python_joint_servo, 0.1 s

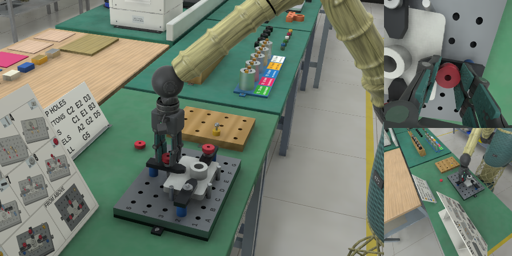R joints 145 -5 8 93 -1 -52 129, 789 -99 116, -1 0 -100, 88 -47 -1, 34. Torso joints 583. Base. Camera 780 1008 815, -5 -88 -48, -100 4 3
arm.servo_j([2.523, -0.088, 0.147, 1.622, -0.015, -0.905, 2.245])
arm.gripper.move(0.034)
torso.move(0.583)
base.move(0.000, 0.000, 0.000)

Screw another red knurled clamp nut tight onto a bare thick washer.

arm.servo_j([2.523, -0.096, 0.140, 1.622, -0.001, -0.903, 2.270])
arm.gripper.move(0.044)
